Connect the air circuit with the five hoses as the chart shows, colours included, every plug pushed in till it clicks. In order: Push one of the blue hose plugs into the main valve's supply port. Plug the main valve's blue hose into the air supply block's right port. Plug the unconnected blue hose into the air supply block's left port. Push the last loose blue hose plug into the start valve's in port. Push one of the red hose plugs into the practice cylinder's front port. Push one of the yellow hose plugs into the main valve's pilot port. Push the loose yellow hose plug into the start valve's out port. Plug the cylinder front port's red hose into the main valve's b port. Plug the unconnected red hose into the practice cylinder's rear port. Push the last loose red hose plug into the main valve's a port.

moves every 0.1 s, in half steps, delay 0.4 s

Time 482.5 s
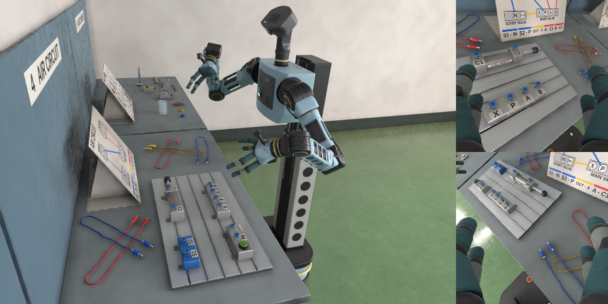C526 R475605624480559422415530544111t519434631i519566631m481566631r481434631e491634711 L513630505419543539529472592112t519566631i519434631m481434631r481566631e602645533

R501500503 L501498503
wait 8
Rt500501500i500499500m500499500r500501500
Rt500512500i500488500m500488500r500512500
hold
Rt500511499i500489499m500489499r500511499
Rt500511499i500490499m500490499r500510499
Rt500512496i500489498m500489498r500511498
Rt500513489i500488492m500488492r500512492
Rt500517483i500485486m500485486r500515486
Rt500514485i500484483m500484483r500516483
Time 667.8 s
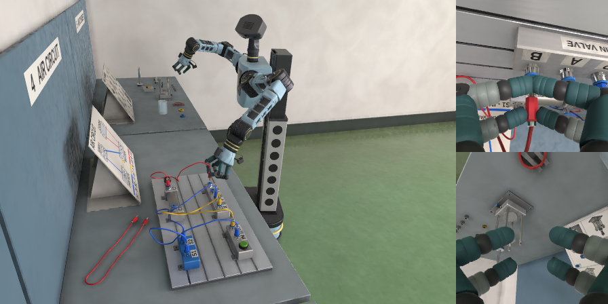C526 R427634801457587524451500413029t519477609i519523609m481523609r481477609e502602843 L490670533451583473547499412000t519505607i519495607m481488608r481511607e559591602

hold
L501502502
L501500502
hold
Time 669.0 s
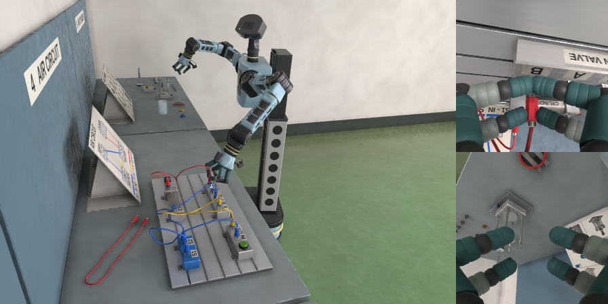C526 R427634801457587524451500413029t519477609i519523609m481523609r481477609e502602843 L490675533451583473547499412000t519505607i519495607m481489607r481511607e558593601

L499522498r500485490
L500514500m500514490
L503504500
L504496502
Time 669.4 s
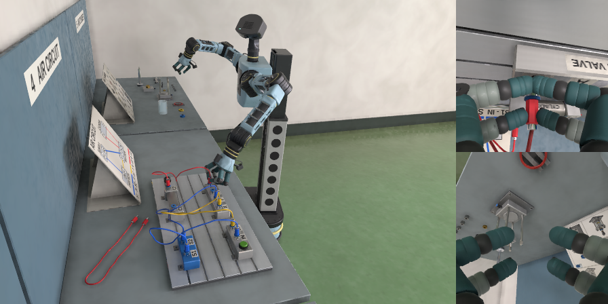C526 R427634802457587524451499413029t519477609i519523609m481523609r481477609e502602843 L490677533451583472547499412000t519505607i519495606m481489606r481511606e557595601

L504492502
Lm500515489
Lr500485489
hold
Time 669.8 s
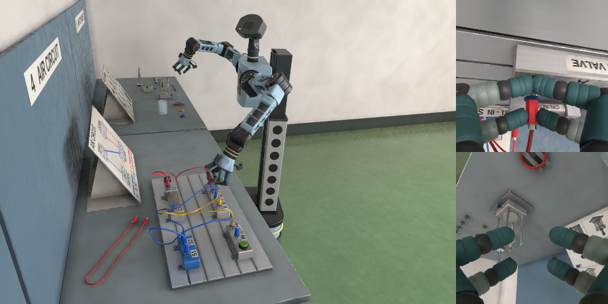C526 R427634802457587524451500413029t519477609i519523609m481523609r481477609e502602843 L490676533451583473547499412000t519505607i519495606m481489606r481511606e557595601

Lr500485488
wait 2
Lt500494494i500511490m500514489r500487489
Lt500501498i500502496m500507495r500494495
Lt500510502i500491502m500497501r500503501
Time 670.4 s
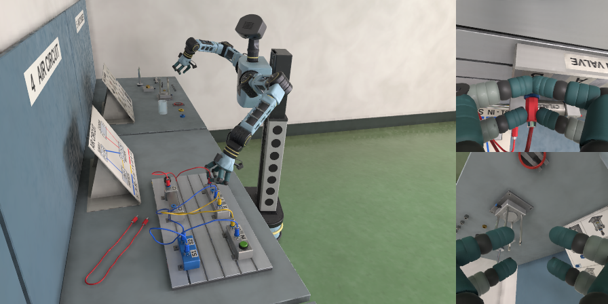C526 R427634801457587524451500413029t519477609i519523609m481523609r481477609e502602843 L490676533451583473547499412000t519505606i519495606m481489607r481511607e558594601

Lt500511503i500487503m500494502r500507502
L501496502t500510503m500493502r500507502
hold
L501498502m500498500r500502500
hold
L508484506502498496500
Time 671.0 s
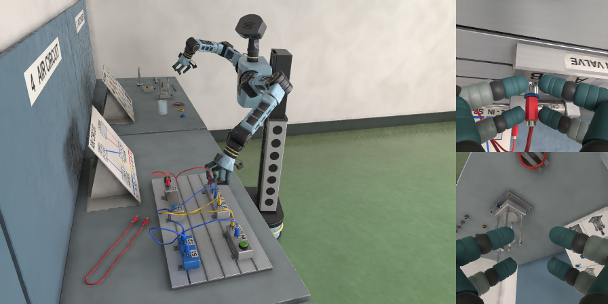C526 R427634801457587524451500413029t519477609i519523609m481523609r481477609e502602843 L490676533451583473547499412015t519516609i519485608m481484609r481517609e558593601

L516458513505492490500e503466513
L524428522510486484500
L529406533514482477500
L527396543519478473500
L523396551520476472500
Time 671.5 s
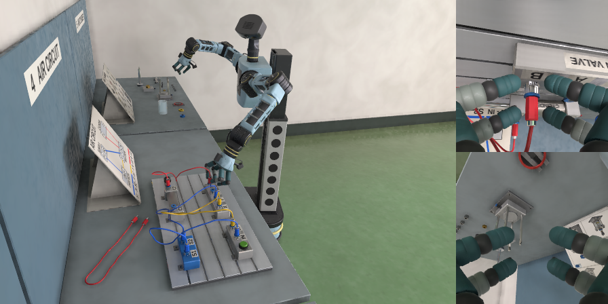C526 R427634801457587524451500413029t519477609i519523609m481523609r481477609e502602843 L491675533453584474548499412020t519518609i519482609m481482609r481518609e558591602

L514404556522476470500t500505500i500495500m500495500r500505500
L510412560523476472500
L504422565526476472500
L498430571527476474500e469462522
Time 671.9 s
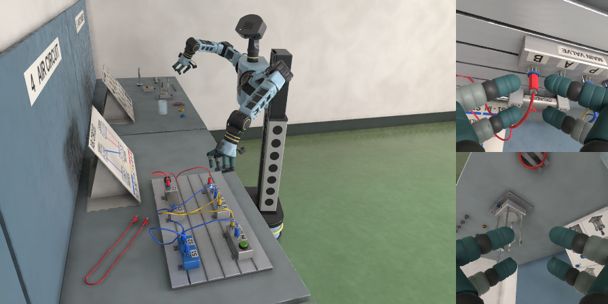C526 R427634801457587524451500413029t519477609i519523609m481523609r481477609e502602843 L495660539466591476557499418020t519518609i519482609m481482609r481518609e556577608

L492442570529476475500i500499500e475478511
L488452569526478478500e483492502
L490468553522482483500e488502495
L493482532e492504494
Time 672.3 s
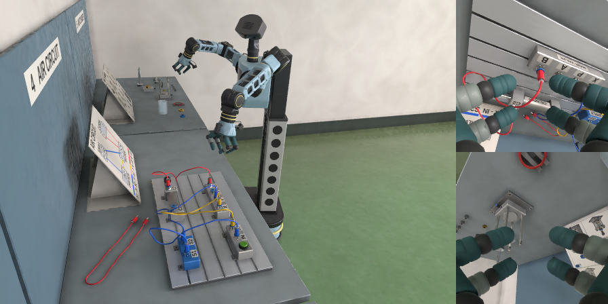C526 R427634801457587524451500413029t519477609i519523609m481523609r481477609e502602843 L497647547482597483567499426029t519523609i519478609m481478609r481523609e552569613

L499492514e496504495
Le497502497
hold
L501498502500500500500
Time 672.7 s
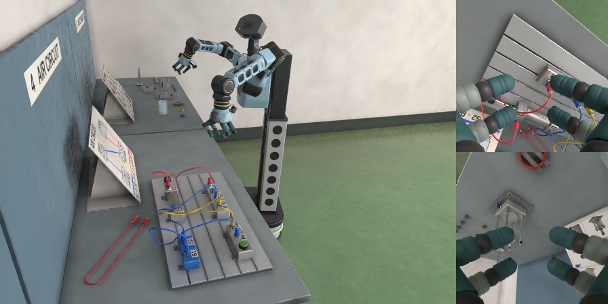C526 R427634801457587524451500413029t519477609i519523609m481523609r481477609e502602843 L496639559497600496576499435030t519523609i519477609m481477609r481523609e549566615

hold
B500503499
B500509498
B499517496
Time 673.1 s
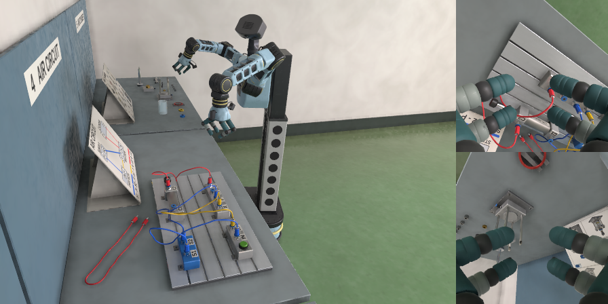C526 R427634801457587524451500413029t519477609i519523609m481523609r481477609e502602843 L495638560499600499577500436030t519523609i519477609m481477609r481523609e549566614

B499524495
B498531493
B498537491
B498543490
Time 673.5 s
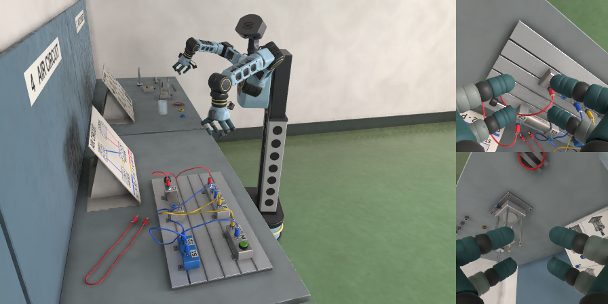C526 R427634799457587524451499413029t519477609i519523609m481523609r481477609e503602840 L494637558499600498577500436030t519523609i519477609m481477609r481523609e548566611

B498548489
B498553488
B498557486
B498562485
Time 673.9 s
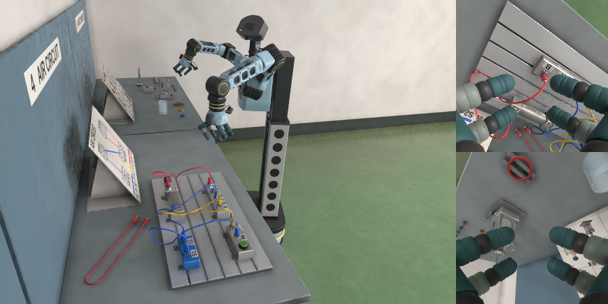C526 R430634789457587525449500414029t519477609i519523609m481523609r481477609e506602830 L492638547499600499576500434030t519523609i519477609m481477609r481523609e547566601

B498565484
B497568484
B497570484
B497571484
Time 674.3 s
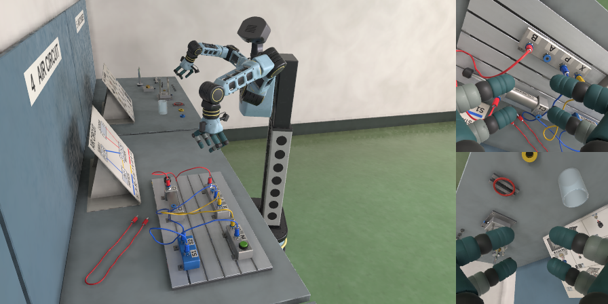C526 R434634771458587527446500416029t519477609i519523609m481523609r481477609e511602811 L487638527499600499573500432030t519523609i519477609m481477609r481523609e544566580

B498572483
B498572483
B497571483
B497569484
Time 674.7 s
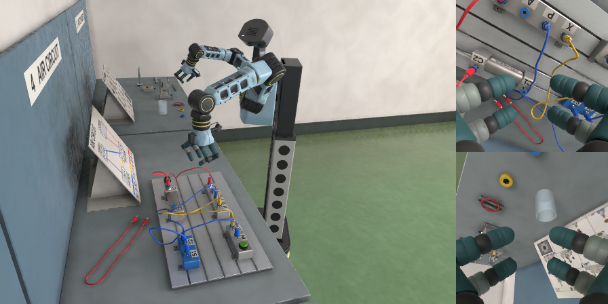C526 R438634745460587529441500419029t519477609i519523609m481523609r481477609e518602778 L479638498499600499569500428030t519523609i519477609m481477609r481523609e538566545

B497567484
B498564485
B498560486
B498556487
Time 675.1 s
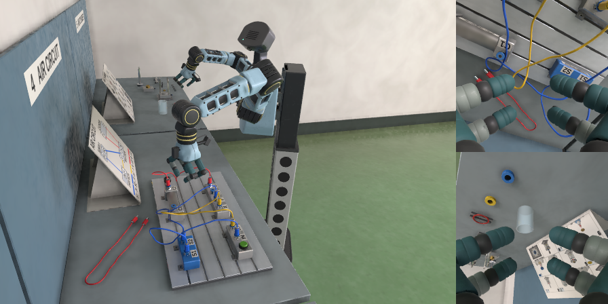C526 R441634721461587531438500422029t519477609i519523609m481523609r481477609e522602750 L470638472499600499566500425030t519523609i519477609m481477609r481523609e531566517

B498551488
B498546489
B498540490
B498535492
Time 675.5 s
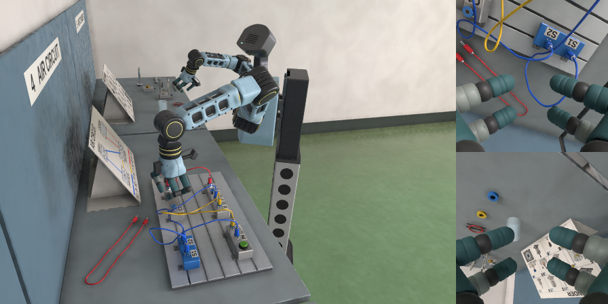C526 R442634702462587532435500424029t519477609i519523609m481523609r481477609e524602731 L462638453499600499563500422030t519523609i519477609m481477609r481523609e526566498

B499528494
B499521495
B500514496
B500507498
